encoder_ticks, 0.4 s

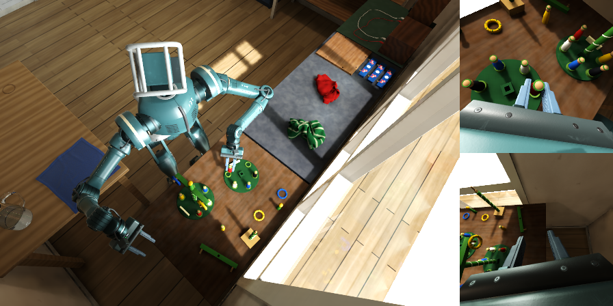R joints 48 70 -7 99 -98 92 -2, 493 -441 327, 63 21 -75, 31 -95 0, 46. L joints 59 50 -74 133 -131 63 33, 400 66 99, 42 -48 -77, -76 -66 -1, 22. Torso joints 340. Base. Camera 735 -302 1322, -30 32 -90, 67 74 4
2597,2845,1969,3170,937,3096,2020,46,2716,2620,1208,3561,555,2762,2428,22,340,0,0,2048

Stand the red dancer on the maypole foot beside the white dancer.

2597,2845,1968,3170,936,3096,2020,46,2648,2669,1183,3584,488,2712,2417,0,340,0,0,2048
